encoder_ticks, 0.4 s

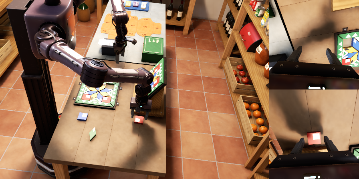R joints 92 44 -117 84 -64 4 49, 521 -275 44, 0 0 -100, -99 14 0, 65. L joints 114 37 -128 121 -62 5 -31, 392 156 123, 0 0 -100, -34 -94 0, 80. Torso joints 750. Base. Camera 421 -1185 1073, 5 74 -67, 100 0 7
3094,2546,720,3005,1315,2093,2602,65,3349,2470,597,3427,1347,2108,1699,80,750,0,0,2048

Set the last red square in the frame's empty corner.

3087,2540,720,2999,1319,2091,2602,65,3349,2470,597,3427,1347,2109,1699,80,750,0,0,2048
